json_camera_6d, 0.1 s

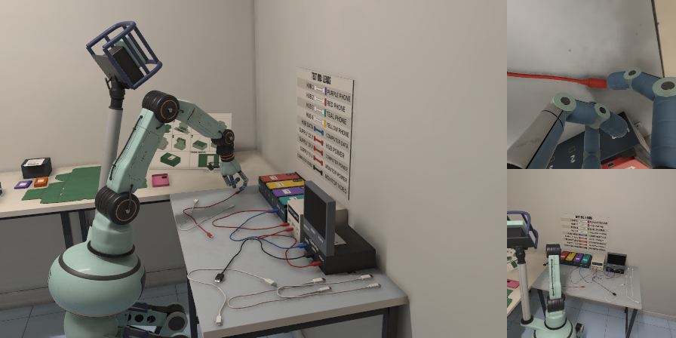R -79 89 2018, 19 87 45, 70 -44 56, 38, tips 0 28 103, 23 14 139, -22 14 139. Base. Camera 710, -2 -95 -30
{"arm": {"position": [-0.079, 0.089, 2.018], "rotation": [-0.684, -0.208, 0.699, 0.704, -0.440, 0.558], "gripper": 0.038, "thumb": [0.000, 0.028, 0.103], "index": [0.023, 0.014, 0.139], "middle": [-0.022, 0.014, 0.139]}, "base": [0.000, 0.000, 0.000]}

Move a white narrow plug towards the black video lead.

{"arm": {"position": [-0.081, 0.073, 1.977], "rotation": [-0.700, -0.202, 0.685, 0.698, -0.396, 0.597], "gripper": 0.029, "thumb": [0.000, -0.007, 0.127], "index": [0.028, 0.017, 0.137], "middle": [-0.028, 0.016, 0.136]}, "base": [0.000, 0.000, 0.000]}
